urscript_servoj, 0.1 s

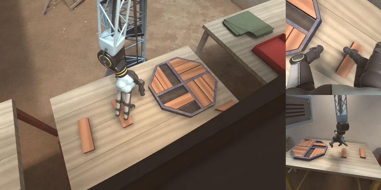R joints 2 66 -14 118 -57 -38 97, 628 -48 893, 33 30 -90, 69 -72 2, 64, tips 0 -45 176, 30 125 157, 0 43 178, -30 125 157. Torso joints 788. Base. Camera 983 -105 1586, -47 12 -88, 22 97 1
servoj([0.0395, 1.1514, -0.2380, 2.0568, -1.0032, -0.6704, 1.6891])
rq_move(148)
set_thumb([0.000, -0.045, 0.176])
set_index([0.030, 0.125, 0.157])
set_middle([0.000, 0.043, 0.178])
set_ring([-0.030, 0.125, 0.157])
set_torso([0.788])
set_base([0.000, 0.000, 0.0000])

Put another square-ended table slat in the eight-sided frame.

servoj([0.0604, 1.1422, -0.2489, 2.0801, -0.9002, -0.6357, 1.7248])
rq_move(147)
set_base([0.000, 0.000, -0.0002])
